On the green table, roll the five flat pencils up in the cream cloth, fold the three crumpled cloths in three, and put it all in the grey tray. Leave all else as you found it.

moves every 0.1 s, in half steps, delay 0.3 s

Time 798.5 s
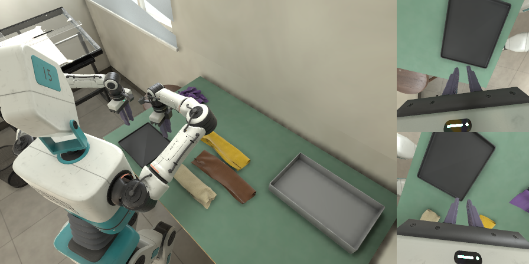C550 R446738449500600500541500591025e494656393 L395738472500600500459500409025e321664464

B510500488
B511500488
B511500487
B510500487
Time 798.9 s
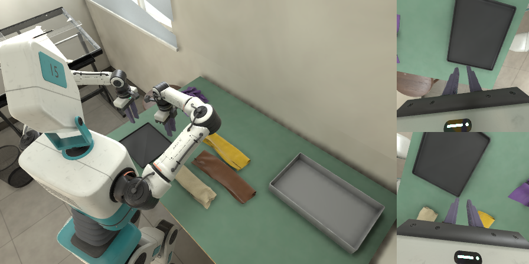C550 R452738451500600500545500589025e497656393 L402738476500600500456500410025e327664470

B510500488
B510500489
B510500489
B509500489
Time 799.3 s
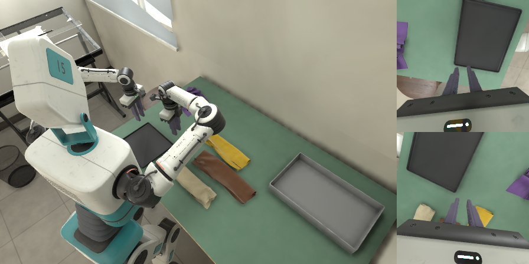C550 R458738452500600500548500588025e501656393 L408738479500600500453500412025e334664476

B509500490
B508500491
B507500492
B507500492
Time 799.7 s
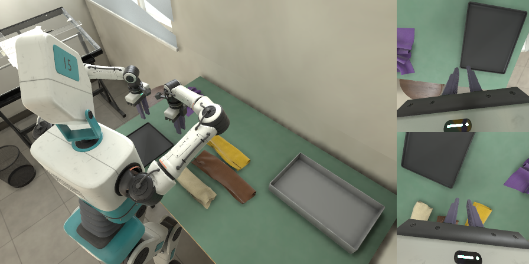C550 R463738454500600500551500586025e504656392 L414738482500600500449500414025e340664482

B506500493
B505500494
B504500495
B504500495
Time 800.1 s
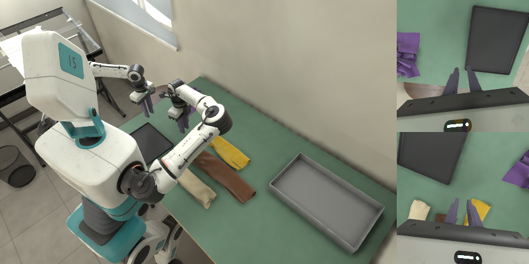C550 R468738455500600500554500584025e507656392 L420738485500600500447500415025e345664486

B503500497
B502500498
hold
hold
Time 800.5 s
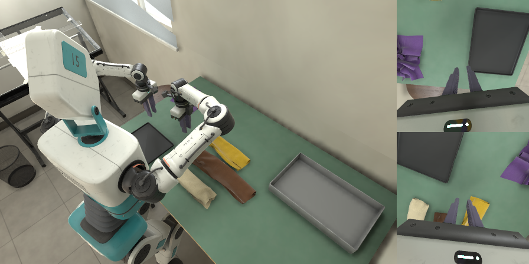C550 R470738455500600500555500583025e508656392 L423738486500600500445500416025e348664489

hold
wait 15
R498502504 L502502504
R499502510502502502500 L505504511
R498504520502506504500 L508506519502500502500
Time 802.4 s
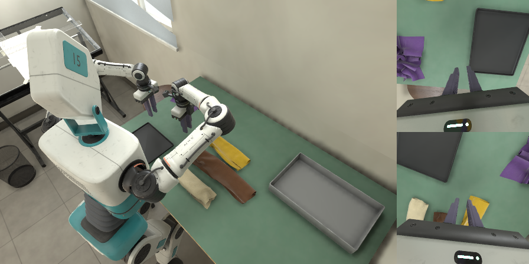C550 R471738455500600500555500583025e509656392 L424738486500600500445500416025e349664489

R497508529502508504500 L511506527
R496510535504508503500 L514510537502500504500
R497512541507510505503 L517512542504500503503
R496514547507510507500 L522514546504500503500
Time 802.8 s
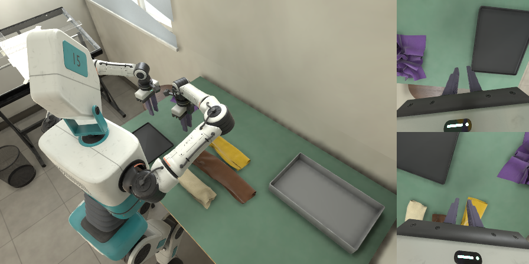C550 R471739458498600501558500582025e508656393 L425739489500600501445501416025e350664489

R496514551507512507504 L522514552504500503505
R494514555507512507500 L523514558506500503500
R495516557507514507506 L523516558506500503500e540504495
R493516557509514509500 L525516557507500505500
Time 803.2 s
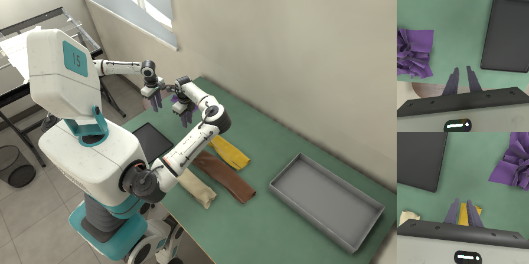C550 R470742468494600505564500577025e506660397 L429742499497600503445501416029e356666489

R495514557509514509500 L525514557507500505500
R496514555507512507500 L523514556506500503500
R494514553507512507500 L523516554506500503504
R494514549507512507500 L522514550504500503500
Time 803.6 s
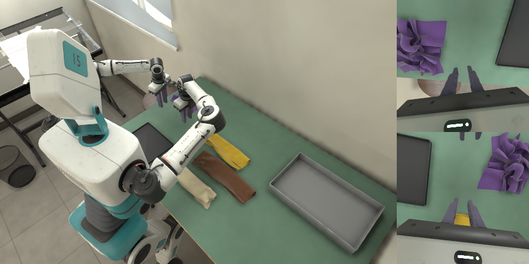C550 R468745481488599511572500570031e502665403 L435745512493599507445502416030e366668488

R497512545507510507503 L519512544504500503500
R497510539505508505500 L517510538
R496508531503508506500 L514508531504500502500
R496506521502506504500 L509504523
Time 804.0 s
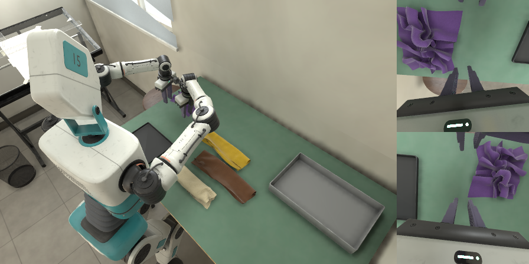C550 R467748492484597517578502563031e496671408 L439748523489599510445502416030e377672486

R500502514 L506504513
R499502506502500500500 L505502507502500500500
R500502502
L500500500502500500500
